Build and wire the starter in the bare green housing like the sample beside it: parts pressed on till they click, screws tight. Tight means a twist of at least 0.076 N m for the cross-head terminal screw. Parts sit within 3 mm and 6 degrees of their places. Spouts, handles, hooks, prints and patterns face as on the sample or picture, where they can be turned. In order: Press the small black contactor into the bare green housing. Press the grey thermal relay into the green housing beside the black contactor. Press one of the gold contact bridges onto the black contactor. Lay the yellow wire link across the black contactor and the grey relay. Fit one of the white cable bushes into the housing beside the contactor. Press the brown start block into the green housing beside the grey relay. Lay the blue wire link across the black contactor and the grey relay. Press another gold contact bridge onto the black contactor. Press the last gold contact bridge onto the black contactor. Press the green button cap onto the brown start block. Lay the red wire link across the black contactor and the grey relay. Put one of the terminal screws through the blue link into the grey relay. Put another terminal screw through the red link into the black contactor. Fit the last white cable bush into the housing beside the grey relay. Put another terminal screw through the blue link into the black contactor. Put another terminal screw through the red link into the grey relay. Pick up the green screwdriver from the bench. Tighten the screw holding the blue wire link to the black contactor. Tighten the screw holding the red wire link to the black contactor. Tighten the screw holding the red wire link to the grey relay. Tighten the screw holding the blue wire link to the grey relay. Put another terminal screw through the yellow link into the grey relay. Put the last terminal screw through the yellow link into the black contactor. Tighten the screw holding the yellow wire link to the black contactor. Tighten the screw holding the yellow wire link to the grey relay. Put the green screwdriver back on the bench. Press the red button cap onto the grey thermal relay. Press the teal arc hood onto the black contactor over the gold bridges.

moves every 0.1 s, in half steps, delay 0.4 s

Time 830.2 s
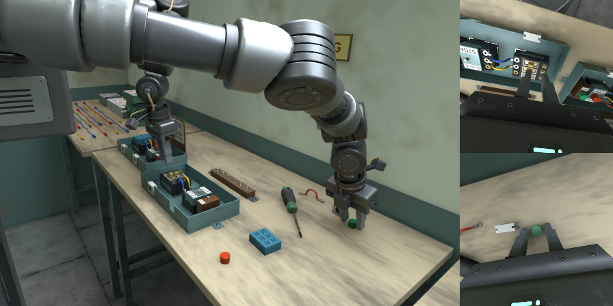C522 R584612417527594521560500420023e529513364 L458589460505600503440501580022e457488509

L500500500
hold
hold
R498492499
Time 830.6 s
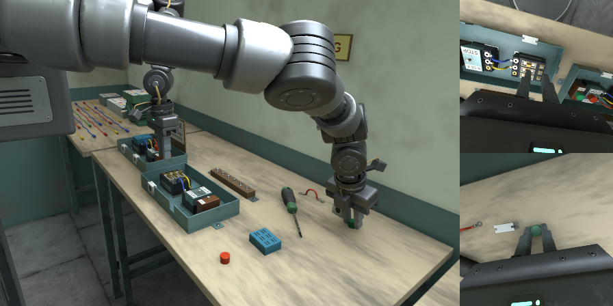C522 R584612416527594521560500420020e529513364 L457588460501600500440501580022e455487513

R494482500500498500500
R479472502500490500500
R455468504500478500500
R425464507499464502500
R400466508499450502500e508464438
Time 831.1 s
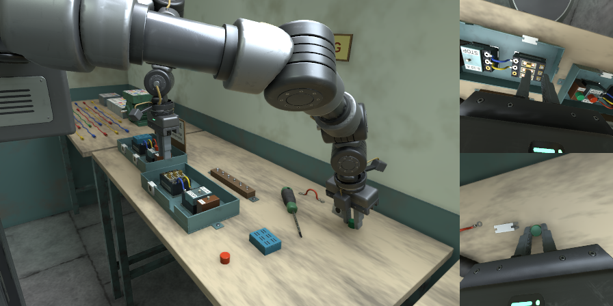C522 R584611416527594521560500420020e529511363 L457588460500600499440501580022e455487513

R378470510500440500500
R366474511500434500500
R361476511499432502500
R359478511499430502500
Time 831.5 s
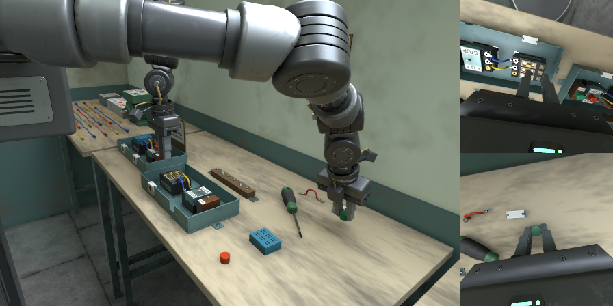C522 R574605417523594525573500431020e531504354 L457588460500600499440501580022e455487513

R359478511501432502500
R357478510501432502500
R358478508499430502500e500478515
R360478509499430502500e500476529
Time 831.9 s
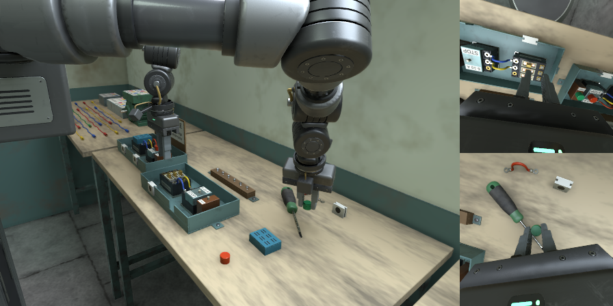C522 R548600419511594532595499469020e532498346 L457588460500600499440501580022e455487513

R362482508499432502500e499480539
R373484507499438502500e498482549
R393492504499448502500e496496549
R418498503499460502500e496502543
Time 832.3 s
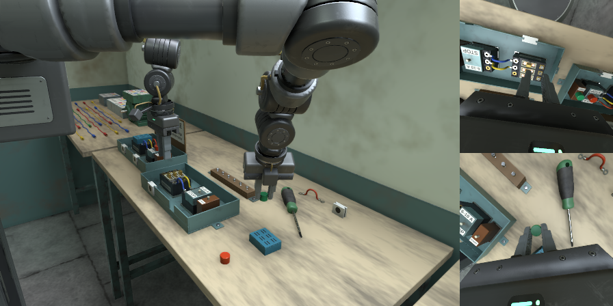C522 R520595421495594534599500516020e532494348 L457588460500600499440501580022e455487513

R448508501499476502500e499508525
R474504503500486500500
hold
hold
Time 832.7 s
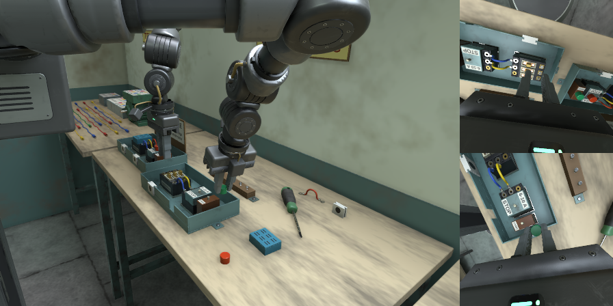C522 R497593422482594529585500552020e531492357 L457588461500600499440501580022e455487513

hold
hold
R500506500
R501512498
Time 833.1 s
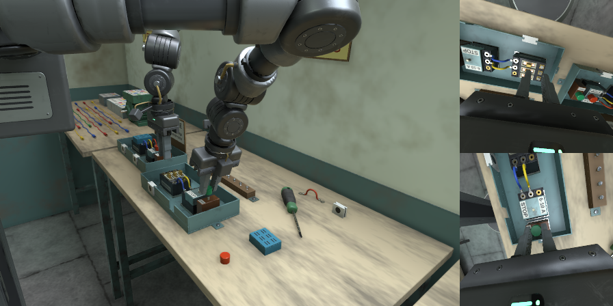C522 R492594423479594527580501560020e531493359 L457588460500600499440501580022e455487513

R501520498
R500522500
R500524500
R500522500
R500520500
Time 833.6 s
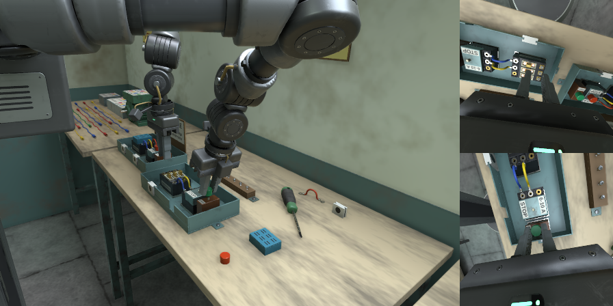C522 R492595422479594527580501560020e531495359 L457588460500600499440501580022e455487513

R498524499e502528494
Re499534496
hold
R498518499
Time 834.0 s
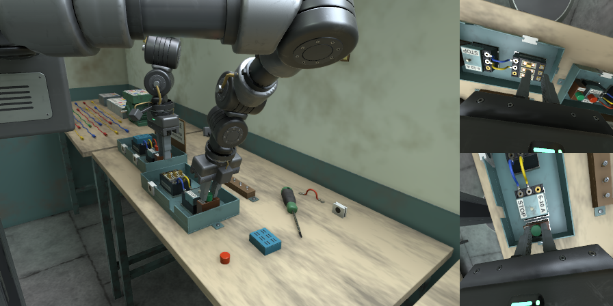C522 R492598422479594528580500560020e531497359 L457588460500600500440501580022e455487513

R498512499e502516494
R500504500
R500500500
R498498499500500500500
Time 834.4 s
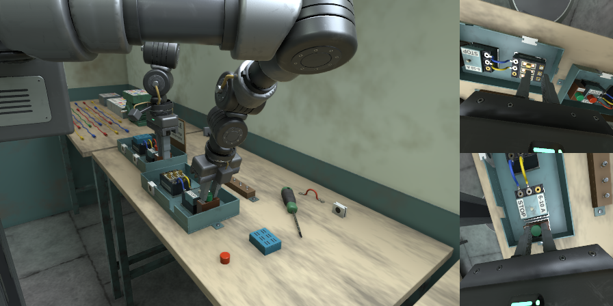C522 R492598422479594528580500560020e531499358 L457588460500600500440501580022e455487513

hold
hold
R500498500500500500510
R500498500500500500508
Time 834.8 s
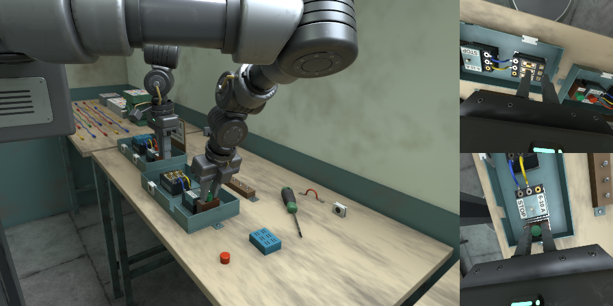C522 R492598423479594527580500560020e531500357 L457588460500600499440501580022e455487513

hold
hold
R500498500
R500486500
R500472500
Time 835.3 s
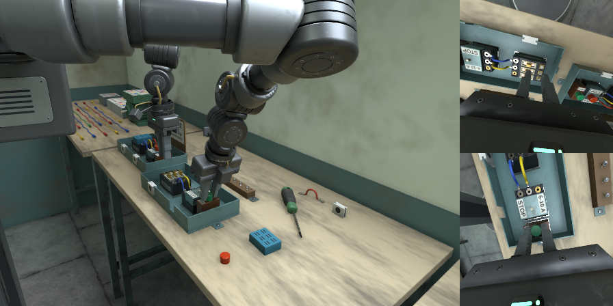C522 R492598423479594528580500560030e531500357 L457588460500600499440501580022e455487513

R500462500
R498464499
R498476499
hold
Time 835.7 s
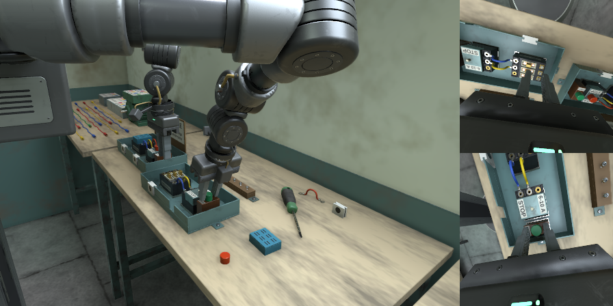C522 R492596422479594528580500560028e531498357 L457588460500600499440501580022e455487513

hold
hold
B501500505
R500500500 B503500519
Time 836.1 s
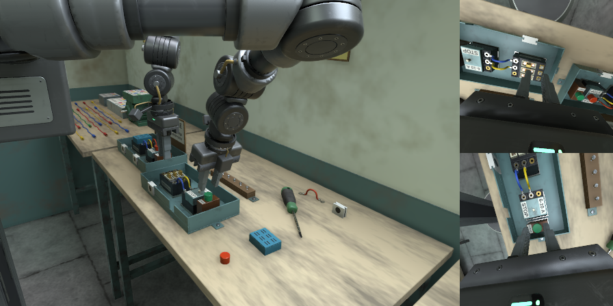C522 R492591422480594528580500560028e531494356 L457588460500600499440501580022e455487513

R499500502 B506500538
R500500506 L499502504 B509500553
B510501557
B509500553
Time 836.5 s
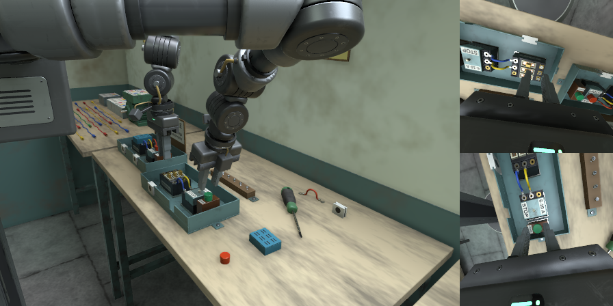C522 R492590424479594527579500561028e533494359 L456588461500600500439500579022e453487514

B506500537
B503500518
hold
R501500494 L503498495
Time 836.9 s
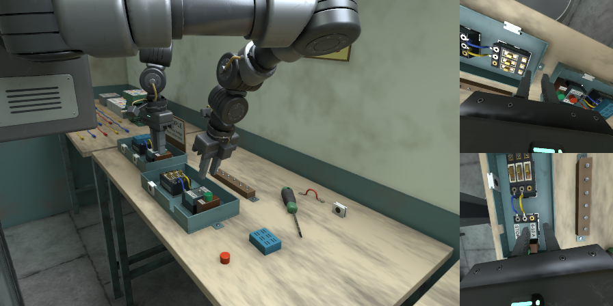C522 R489591443475594523569500573028e540494384 L448588474500600499427501568022e437487525

hold
hold
hold
hold
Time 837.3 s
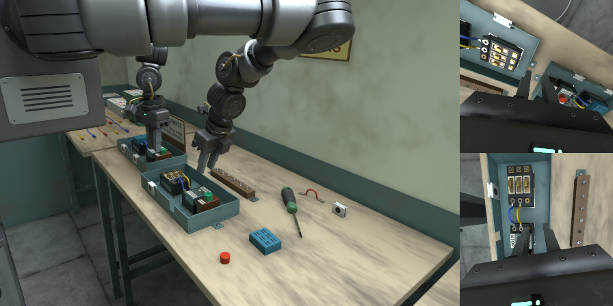C522 R488590446474594523566500575028e541494389 L446588475500600500425501566022e433487526

hold
R513502500498500499491 L500500504500490500500
R532504504497500496500 L498500512500478500500
R561506505495500493500 L495500522500458500500
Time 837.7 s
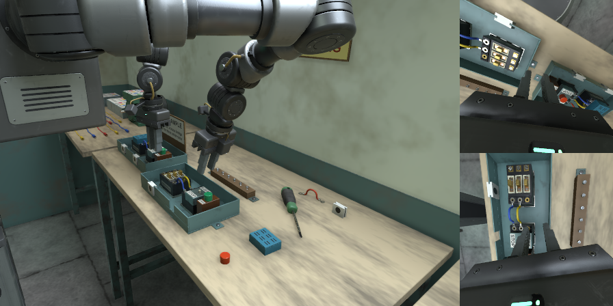C522 R488591446474594523566500575028e541494389 L447588476500600499425501566022e434487526

R588508506493500492500 L494500533500440500500
R616512508490500490500 L491500543500420500500
R633514510489500487500 L490500552500406500500e459496535
R639514511488500484500 L489500553500400500500
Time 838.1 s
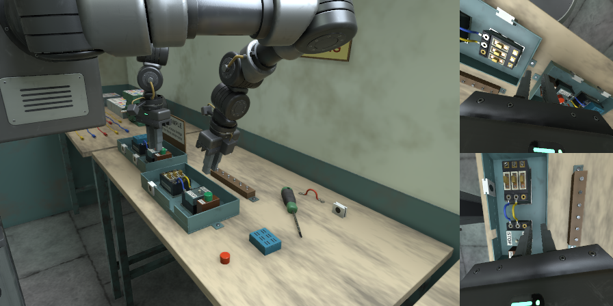C522 R494591446476595521566500575019e541493388 L446588478500600500416501554022e432487528

R641514512488500484500 L491500554500400500500
R644512511488500484500 L490500549500408500500
R642512510488500484500e490514535 L493500539500424500500
R642514510488500484500e485532544 L495500527500446500500
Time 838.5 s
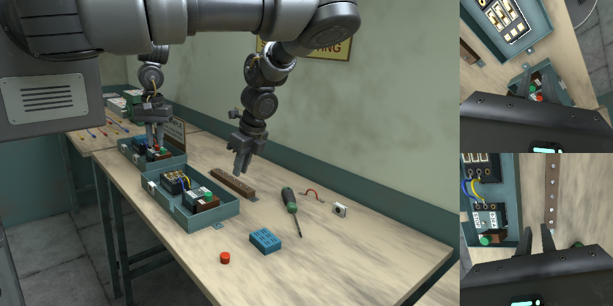C522 R519594448484598514566500575019e541491388 L445588487500600500400500497022e424487535

R631518509489500487500e480540555 L498500517500466500500
R610520507491500488500e476538557 L498500508500484500500
R586520505492500489500
R550518504 L498500499
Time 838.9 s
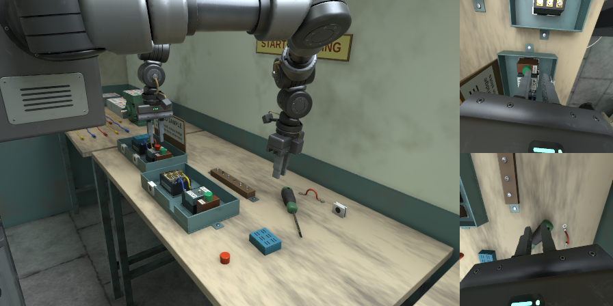C522 R547596450493600506566500575019e539494395 L443588495500600500416500446022e416488540

R526514503
R511510501499498497500
hold
hold
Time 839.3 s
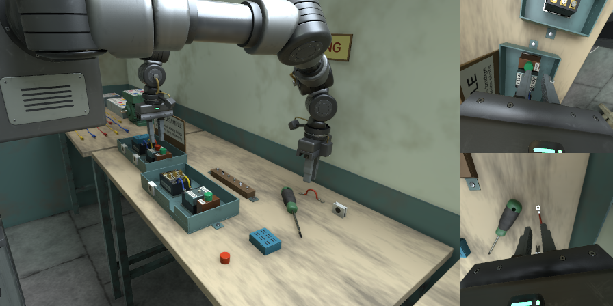C522 R565600451499600500566500575019e534501405 L443588496500600500420500440022e415488541

hold
hold
R497510501500502500500
R497522501
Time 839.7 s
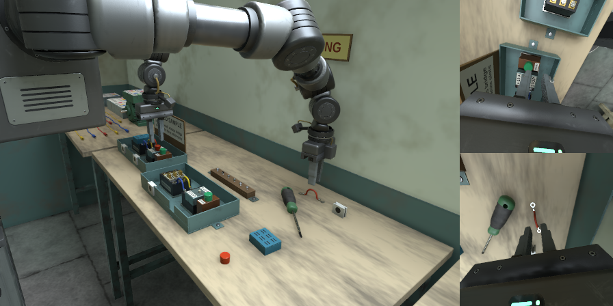C522 R567601452500600500565500576019e533502407 L443588496500600500420500441022e415488541

R497536501
R499538502
R499532502
R500520500
hold
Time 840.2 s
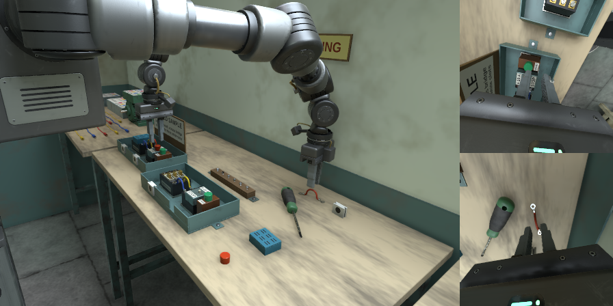C522 R566605452500600500566500575019e532505408 L443588496500600500420500441022e415488541

hold
hold
R500500500500500500481
hold
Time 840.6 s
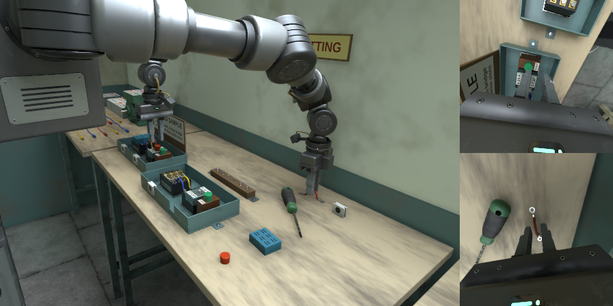C522 R566610452500600500566500575019e531509409 L443588496500600500420500441022e415488541

hold
hold
hold
hold
hold
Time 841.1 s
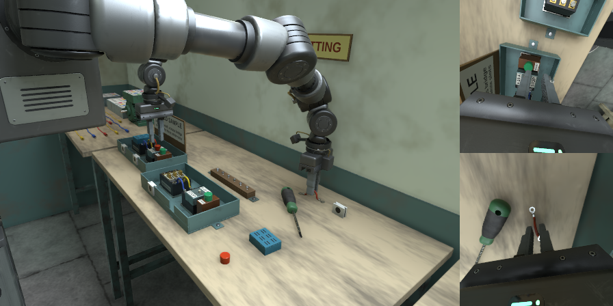C522 R566610452500600500566500575004e531509409 L443588496500600500420500441022e415488541

hold
R500490500
R500478500
R497458501
R493444501
R476436498500502500500
R452438497
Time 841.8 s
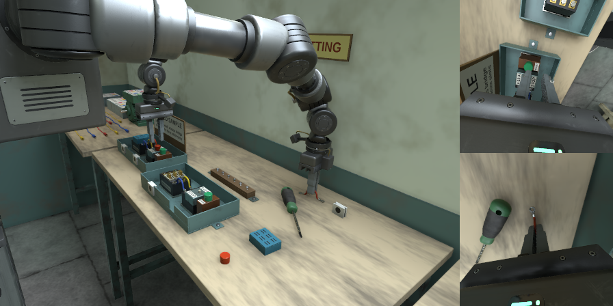C522 R566608452500600500566500575004e532507409 L443588496500600500420500441022e415488541

R421452494500506500500
R396468494500508500500
R374482494499508502500
R364488495499508502500
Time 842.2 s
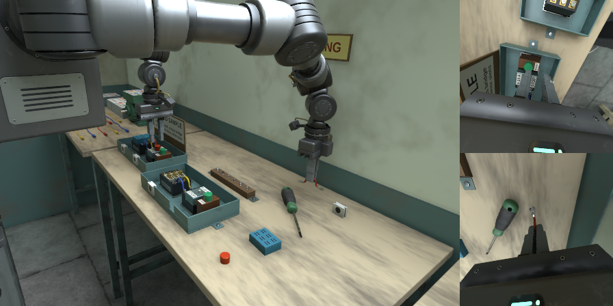C522 R562597452500600500567500574004e535497403 L443588496500600500420500441022e415488541

R358492494499510502500
R353492494499510502500
R355492495499510502500
R355492495499510502500
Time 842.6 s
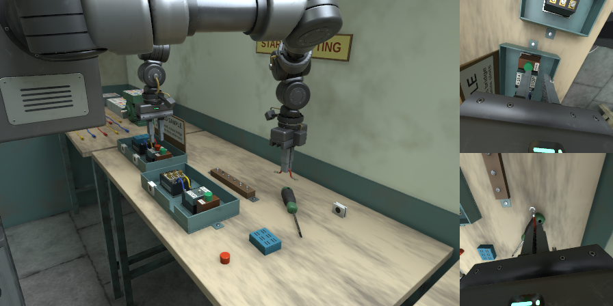C522 R539592451501600500571499571004e538491398 L443588496500600500420500441022e415488541

R358492494500510500500e471498557
R361492493500510500500
R375500496499510502500
R394510495499508502500
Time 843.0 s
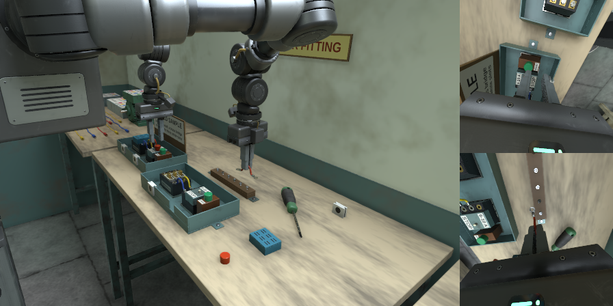C522 R510590450500600500575500566004e535492403 L443588496500600500420500441022e415488541

R423520495499506502500
R449528498
R476526498
R491522500
